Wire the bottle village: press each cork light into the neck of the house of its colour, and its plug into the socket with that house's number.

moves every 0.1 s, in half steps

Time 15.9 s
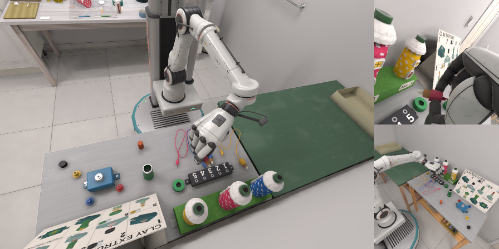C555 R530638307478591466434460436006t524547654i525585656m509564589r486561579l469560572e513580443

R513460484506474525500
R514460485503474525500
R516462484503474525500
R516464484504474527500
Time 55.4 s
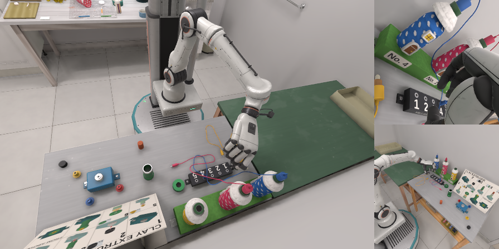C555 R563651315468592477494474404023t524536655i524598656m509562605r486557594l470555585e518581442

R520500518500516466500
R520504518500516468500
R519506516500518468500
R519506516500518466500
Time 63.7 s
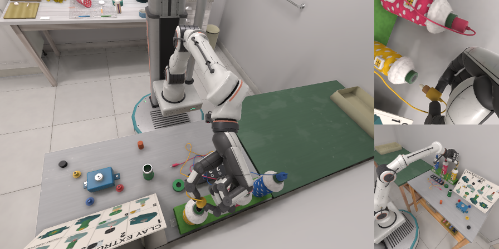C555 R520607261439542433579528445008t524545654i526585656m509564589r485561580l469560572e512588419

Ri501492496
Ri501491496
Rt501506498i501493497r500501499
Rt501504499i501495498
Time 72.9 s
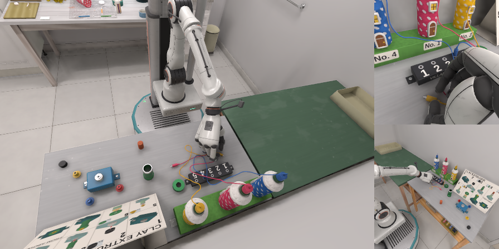C555 R559669328543588478453500412008t525545654i525588655m508562604r486557593l470555584e502578462

R505520494t499498501i499502502m500500502r500500502l500500502
R500516497t500502499i500497499m501500500r500501500l500501500
R500508500t499498502i499502502m500500502r500500501l500500501
Rt500499501
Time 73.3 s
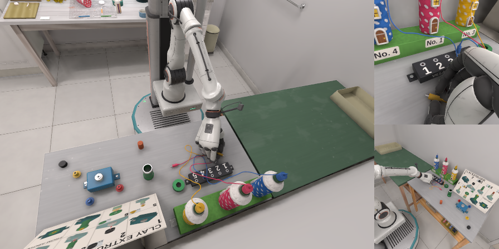C555 R560671328543588478454500411006t525546654i525587656m509561605r486557593l470556584e503577459

Ri500502502
Rt500498501i500502501
Ri499503501
Rt500504501i500496501
R498504501
R497504502t499505500
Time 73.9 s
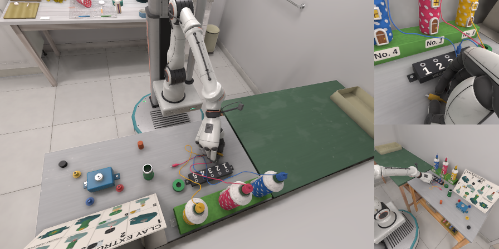C555 R560671328543587477454500411003t525548655i525585657m509561606r486557594l470555585e503578460

Rt499504500i500495500
Ri500495500
Ri500495500
Rt499503500i500495500
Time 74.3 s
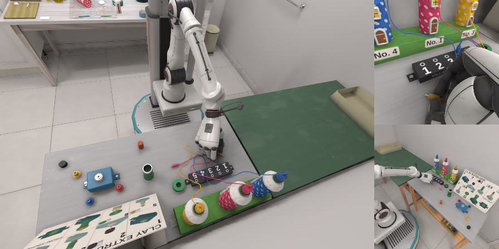C555 R559671328543587477454500411000t525551655i526580657m509561605r486557594l470555585e503578460

Rt499500499i500498499m500501500
Rt500504498i501495498m500501497r500500497l500501497
Rt500507497i501493496m500499495r500500496l501500496
Rt500508497i501492496m500500495r500500496l501501496
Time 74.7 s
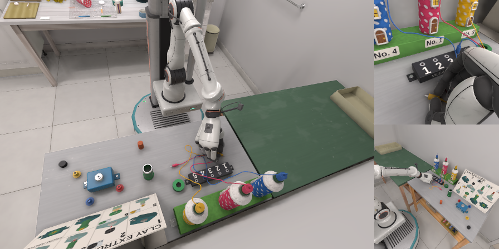C555 R559671328543587477454500411000t525552654i526578656m509562603r486557591l470556582e503578460

Ri501493497m500500495r500500496l501501496
Rm500500495r500500496
R497496500m500500496r500500496l501501497
R498480497499498506500m500500496r499501496l500501497
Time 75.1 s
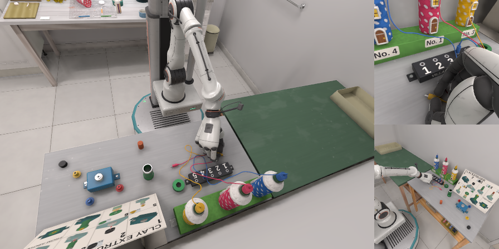C555 R559671328543588478454500411000t525552654i526578656m509562596r486557586l470557578e503578460

R497466492498494514500t500506497i501494497m500500496r499501496l500501497
R495460489497488524500t500506498i501495498m500500496r499501496l500501497
R491464484497486531500t500503499i500497499m500501496r500501497l500501497
R492468481500486534500m500502498r500502498
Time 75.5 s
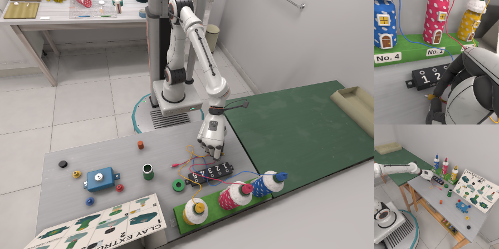C555 R557664325530593479461491408000t524552655i526578657m509562591r486558582l469559574e503578459

R492474481500484534500t501504498i501496498r500502499
R492476481497484534500t501505498r499502499
R491480480496486532500t501506497i501495497m500500499
R492482479496486532500i501494497
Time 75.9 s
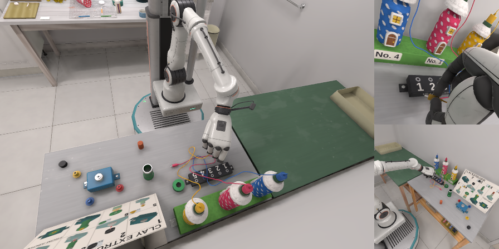C555 R554659321507598480475482405000t525552655i526578657m509564590r485560580l469559573e506578455

R492482479497484534500t501507497r500501499
R491484480497484534500i502493497m500501499
R491486480497486534500t501508497
R491490480497486534500i501493496
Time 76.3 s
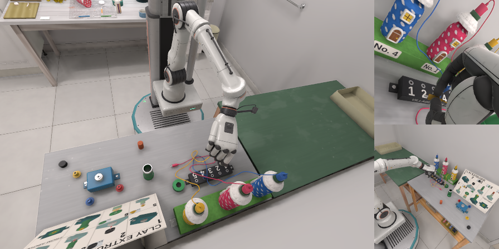C555 R551656316484596477492476403000t525552655i527578657m509564589r486561580l469559573e509578450

R492490479497486534500
R492490479497484531500
R491492480497484531500
R491494480497486534500
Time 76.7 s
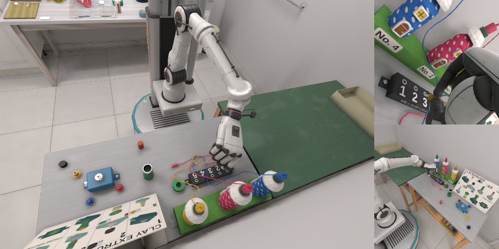C555 R549654311464589473509475404000t525553655i526578657m509564589r486561580l469559573e511579446

R493494480497486534500
R493496480497484534500
R492498481496484532500
R492500481496484532500
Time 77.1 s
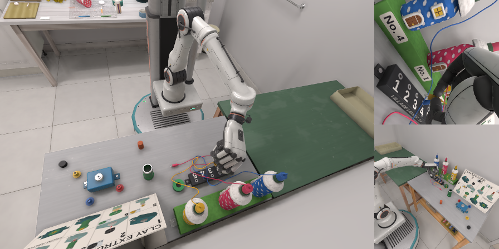C555 R546652306446577466526477406000t525553655i526578657m509564589r486561580l469559573e514580442

R493500483497484534500
R494502485497486534500
R495506486497486534500
R498508487497484534500t500507497i501494497l500500499
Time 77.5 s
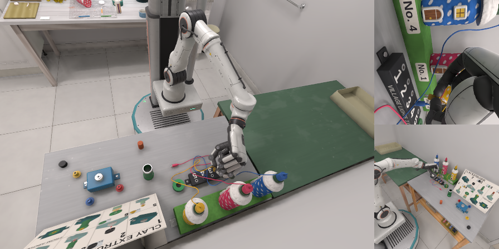C555 R545652302432560458542484410000t525553655i526578657m509564589r486561580l469559573e517581439

R500512490496486529500t500506497
R505518494498490521500t500507497
R506516498499494513500t500506497
R503510500500496507500t500504498i501497498
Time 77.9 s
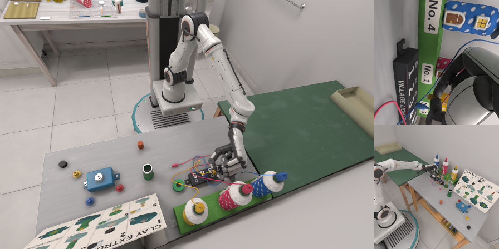C555 R545655300427547451551491414000t524553655i526578657m509564589r486561580l468559572e519582436

Ri501496498m500499502r500500501l501500501
Rl501500502
Rm500499503r500499502
hold
hold
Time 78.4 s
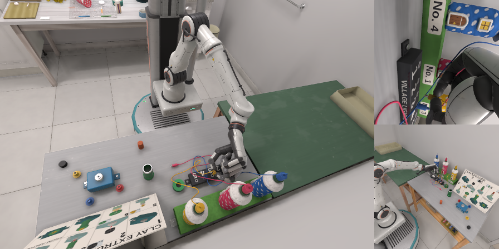C555 R546656300426547451552492415000t524552655i526578657m509563592r486560582l469559574e519582436

R498504501501500504500
R500510503504500509500
R500514503503500508500
R498510501
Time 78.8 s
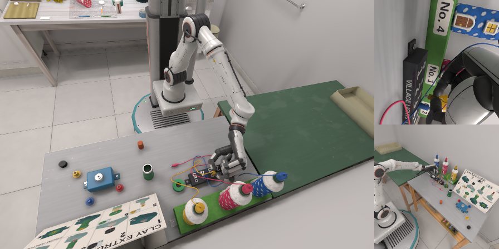C555 R546657300424544452552495415000t524552655i526578657m509563592r486560582l469559574e521583435

R498510501
R498506501
R498506501
R498504501
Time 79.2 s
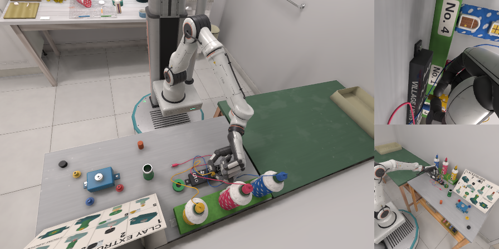C555 R545659300424544452552496415000t524552655i526578657m509563592r486560582l469559574e521583434

Rl501499501
hold
R498500501
hold
Rt501505498m500500501r500500501
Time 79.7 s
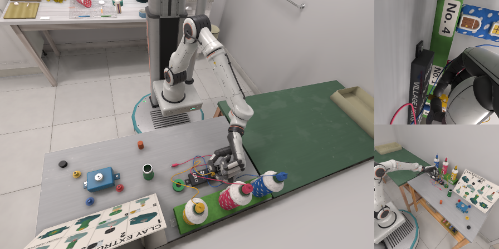C555 R546660300424544452552495415000t524552655i526578657m509563592r486560582l469558574e521583434

R498500501495500496500t501507497i501493497
R497500502489500495500t501509496i501491495m500500499r500501499l500501499
R498500501492500496500t502511495i502489494m500501498r500501498
R498504501496500498500t502513494i503487493m500501497r500501497l500501498
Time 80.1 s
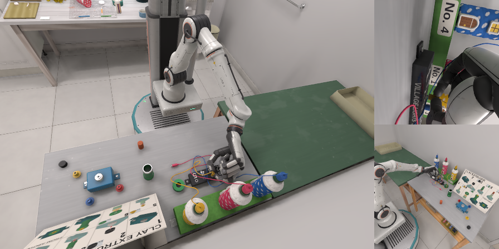C555 R546660300426544450552490415000t524552655i526578657m509563591r486561582l469559574e521583434

R500506500t502515493i503486492
R500508500t503517491i503484490
R498508501t503519490i503482489
R498506501t503520490
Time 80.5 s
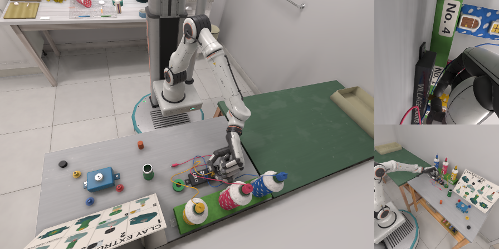C555 R546661300426544449552489415000t524553655i526577657m509564590r486561580l469559573e521583434

R499508498i504481489
R499510498
R497512500
R497514500
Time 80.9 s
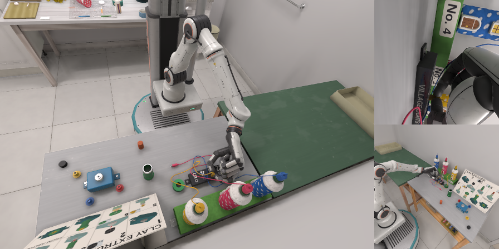C555 R546662300426543449552489415000t522553655i526578657m509564590r486561580l469559573e522583434

R497516500
R497518500
hold
hold
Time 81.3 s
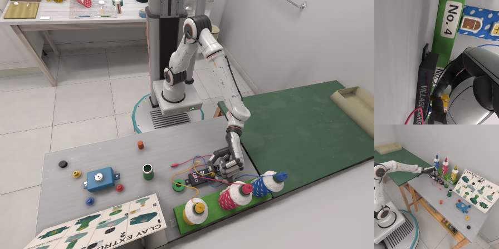C555 R546662300426543449552489415000t521553654i526578658m509564590r486561580l469559573e522583433

R496510498
R496504498
R496498498
R496492498
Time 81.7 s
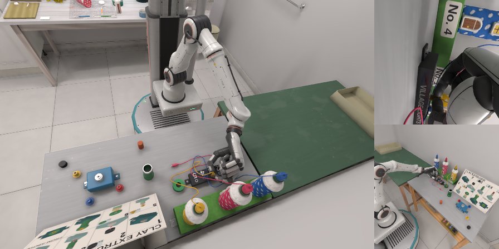C555 R546662300426544449552490415000t521553655i526577658m509564589r486561580l469559573e522583434

hold
hold
hold
hold
R498498501
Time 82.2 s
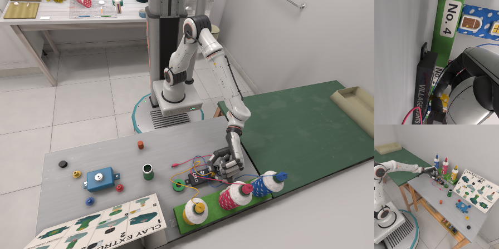C555 R546662300426544449552490415000t522553655i526577657m509564589r486561580l469559573e521583434

hold
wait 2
Rt505521490i504481488
Rt504517491i503485490m500499502r499500501l501500501
Rt503504497i501498495m499501505r499500505l502497504
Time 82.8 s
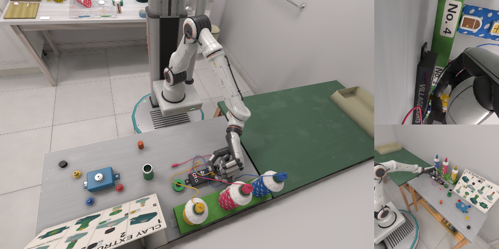C555 R546662300426543449552490415000t522553655i526577658m509564590r486561580l469559573e521583434

Rt502492501i499510498m499499508r500497511l502496508
R498496501t502489502i498513499m500498513r500498506l501498506
Rt501488502i498514501m500498510r500499503l500499504
R498498501t500495499i499506501m500500507r500500503l500500502
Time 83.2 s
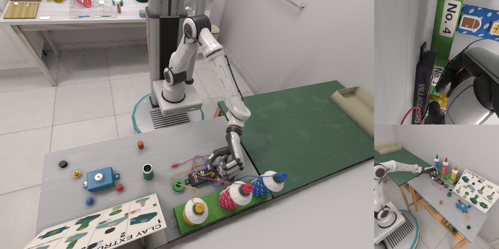C555 R546661300426543449552489415011t524543656i525590656m509561603r486559588l470556580e521583434

Rl500500503
Rt500501499i500498500m500500501r500500503
Rr500499502l501500503
Ri500499500r500499502
hold
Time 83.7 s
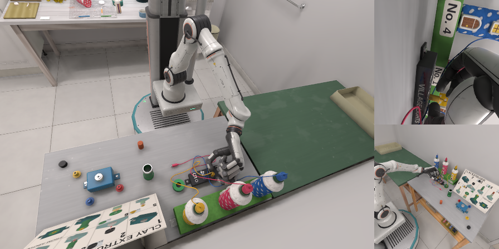C555 R546661300426543449552489415012t524543655i525591656m509562605r486558593l470555585e521583434

hold
R503490508
R511474516
R518456526498504497500
R519444531497510492500
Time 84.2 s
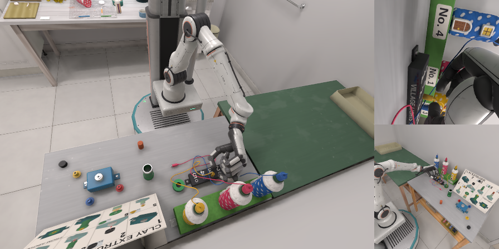C555 R548657303425544450551488415012t524543655i525591656m509562605r486558593l470555585e520582437

R513446530492518486500
R504458524489524481500
R498470518486528480500
R493474515486530480500
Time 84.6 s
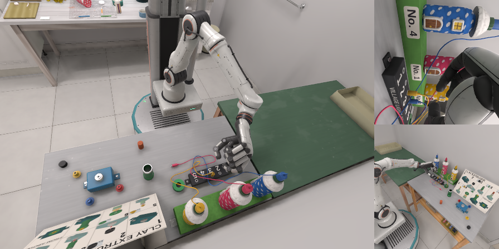C555 R550648308425549456538478410012t524543655i525591656m509562605r486558593l470555585e521582439

R492480513486530480500
R489482512485530479500
R488484511483530480500
R487486509485528481500
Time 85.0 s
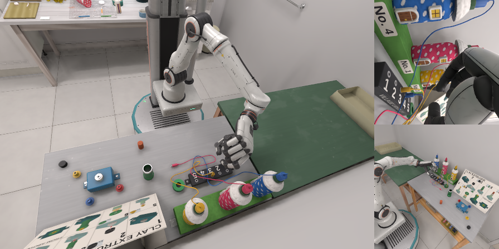C555 R548645312425558467513464408012t524543655i525591656m509562605r486558593l470555585e523583437

R487490509483528483500
R484488509483530483500
R486490508484530484500
R485492506484528484500
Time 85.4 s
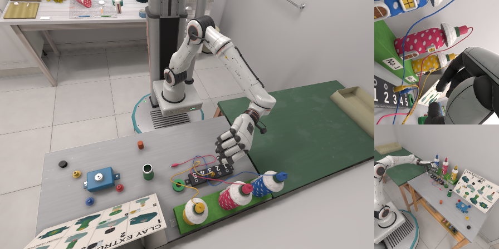C555 R545642314428566476484452414012t524543655i525591656m509562605r486558593l470555585e526584434

R483494507483528483500
R483494507483530483500
R485494506484530484500
R482494505482528485500
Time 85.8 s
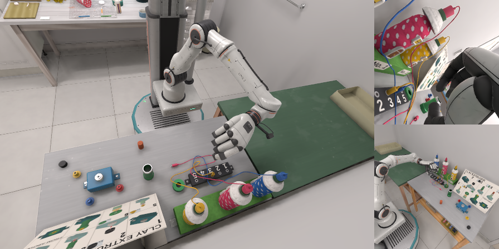C555 R543642316434573482460445427012t524543655i525591656m509562605r486558593l470555585e529586430

R482496505481528484500
R482498505482528485500
R488500504489522491500
hold
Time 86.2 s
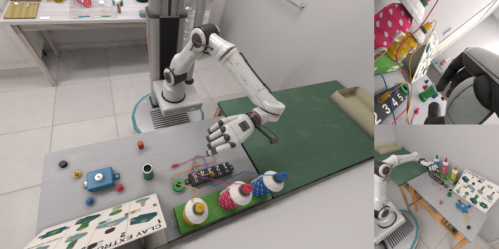C555 R540642317439578485441442443012t524543655i525591656m509562605r486558593l470555585e531588427

hold
hold
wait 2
R497496502
hold
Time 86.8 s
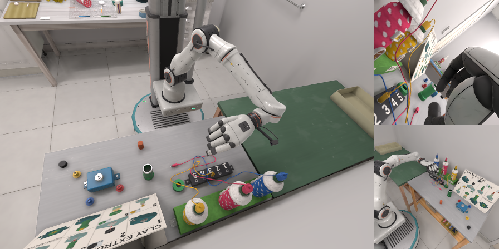C555 R540642317438577485441442444012t524543655i525591656m509562605r486558593l470555585e531589426

hold
hold
R490500502490512492500
R483500504482524485500
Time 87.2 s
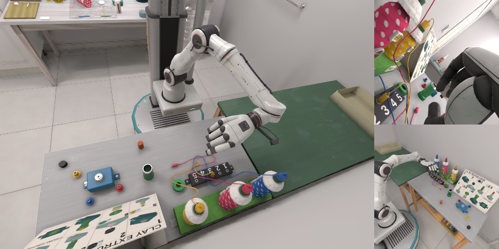C555 R539642317439578485438442448012t524543655i525591656m509562605r486558593l470555585e531589426

R481500504480528485500
R482498505481528487500
R482500505481530487500
R481502504481530487500
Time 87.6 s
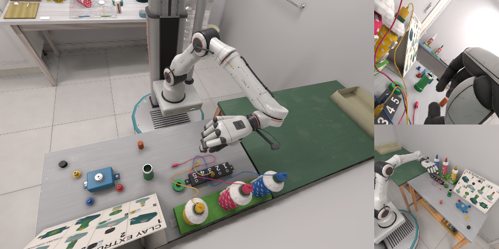C555 R536642318445582485424443468012t524543655i525591656m509562605r486558593l470555585e532591422

R480502502481530487500
R481504504481528487500
R481504504479528488500
R480506502480530489500
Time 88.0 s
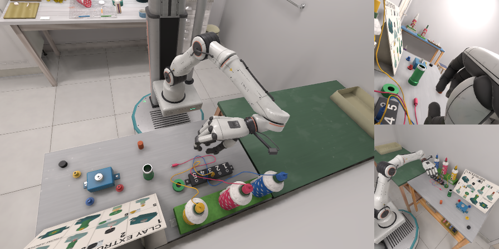C555 R532644319451586483413450498012t524543655i525591656m509562605r486558593l470555585e532593419

R480506502480530489500
R480508502480530489500
R477508502480530489500
R478510501480528489500
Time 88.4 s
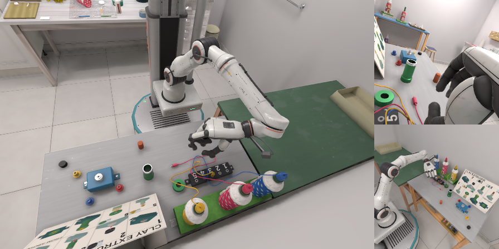C555 R528646318455587480412460525012t524543655i525591656m509562605r486558593l470555585e532595414

R477510502480528489500
R478512501480528489500
R478514501479530491500
R477516499479530491500
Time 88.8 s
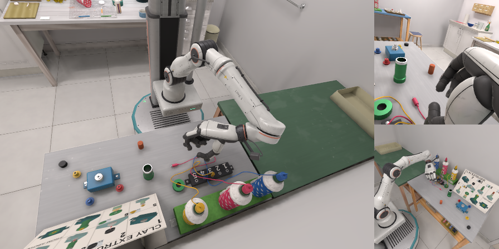C555 R524649318456587476418472550012t524543655i525591656m509562605r486558593l470555585e530597411

R477518499479528491500
R476520497479528491500
R476524497479528491500
R475528496478530493500
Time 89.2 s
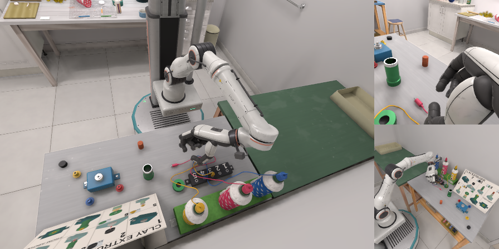C555 R519654317457585471429488570012t524543655i525591656m509562605r486558593l470555585e528598408

R475536493479528495500
R476542490483524493500
R480542489489512495500
R484536491496504498500
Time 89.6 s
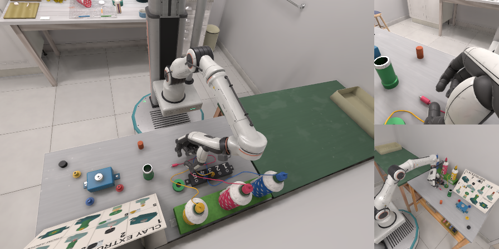C555 R514662314454583468442500582012t524543655i525591656m509562605r486558593l470555585e526600405

R493522497
hold
hold
hold
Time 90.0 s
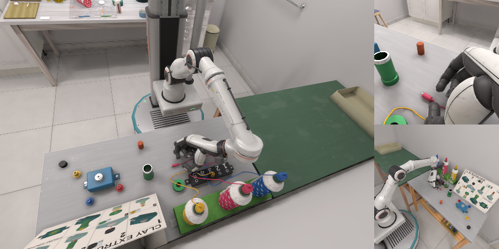C555 R513665314454583468443500582012t524543655i525591656m509562605r486558593l470555585e526601404

hold
hold
R496498501
R483504497500496500500
R471510493498494501500
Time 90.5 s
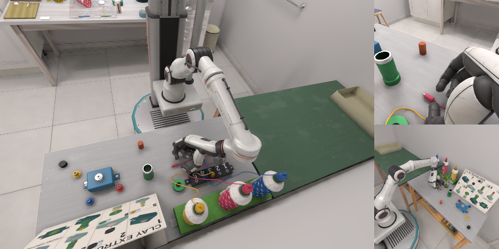C555 R512666313455583467442500581012t524543655i525591656m509562605r486558593l470555585e525600404

R472516495
R482522498
R490522500
R496516501
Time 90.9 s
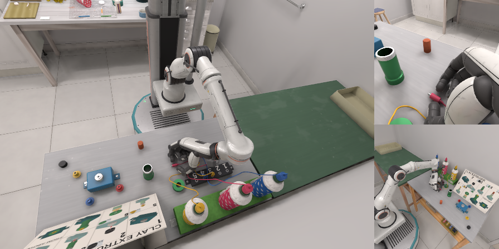C555 R507671312455583466440500580012t525543654i525591656m509562605r486558593l470555585e524600404

R498508501
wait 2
R501502502t499504500i500496500
R504502502
Ri500496500
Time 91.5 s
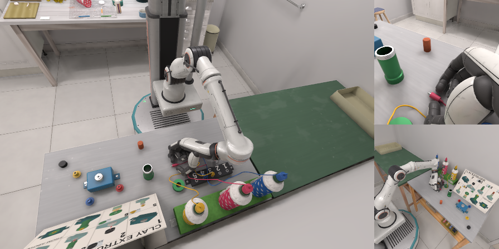C555 R508671312455583466440501580008t525546654i525588656m509562605r486558593l470555585e524600404

Rt499502500i500496500
Rt499502500i500496500
Rt499502500i500496500
Rt499503500i500496500
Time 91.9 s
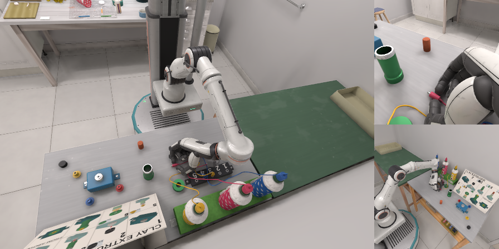C555 R508671312455583466440501580004t525548654i525584656m509562605r486558593l470555585e524600404

Rt499503500i500496500
Rt499503500i500496500
Rt499503500i500495500
Rt499504500
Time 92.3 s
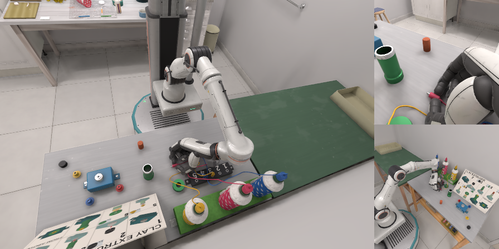C555 R508671312455583466440501580000t525550654i526581657m509562605r486558593l470555585e524600404

Rt499501499i500498499
Rt500504498i501496497m500500497r500500497l500501497
Rt500507497i501493496m500500495r500500496l501500496
Rr500500496l501501496
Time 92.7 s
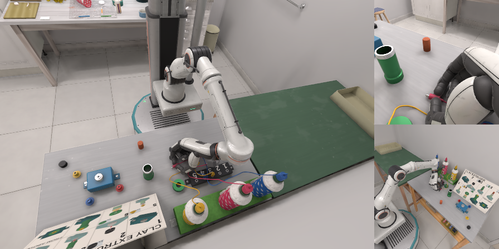C555 R508671312455583466440501580000t525552654i526578656m509562602r486558591l470556582e524600404

Rm500500495r500500496l501501496
R500498503m500500496r500500496l501501496
R497484507500498500500i501494497m500500496r500501496
R498468511501496502500t501505498i501495498m500500496r500501496l500501497
